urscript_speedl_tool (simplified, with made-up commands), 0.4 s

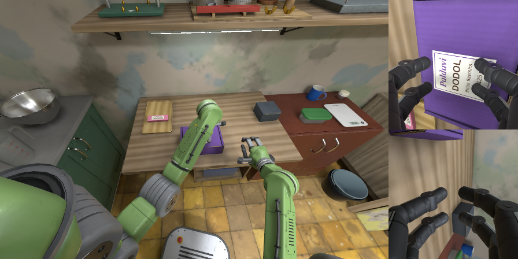R 244 558 379, -8 44 90, -4 -90 44, 13, tips 18 -14 147, 18 14 147, -18 14 147, -18 -15 146. L 45 589 468, -3 92 38, 8 38 -92, 53, tips 18 33 146, 18 -36 147, -18 -36 147, -18 33 146. Base. Camera 689, 0 77 64, 100 0 0

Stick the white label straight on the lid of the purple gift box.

right: speedl(in_tool([0.000, 0.000, 0.000, 0.00, 0.00, 0.00]), a=5)
right: rq_move(229)
right: set_thumb([0.000, 0.000, 0.000])
right: set_index([0.000, 0.000, 0.000])
right: set_middle([0.000, 0.000, 0.000])
right: set_ring([0.000, 0.000, 0.000])
left: speedl(in_tool([-0.001, 0.009, -0.004, 0.00, 0.00, 0.00]), a=5)
left: rq_move(130)
left: set_thumb([0.000, 0.006, 0.000])
left: set_index([0.000, 0.000, 0.000])
left: set_middle([0.000, 0.000, 0.000])
left: set_ring([0.000, 0.006, -0.002])
set_base([0.000, 0.000, 0.000])
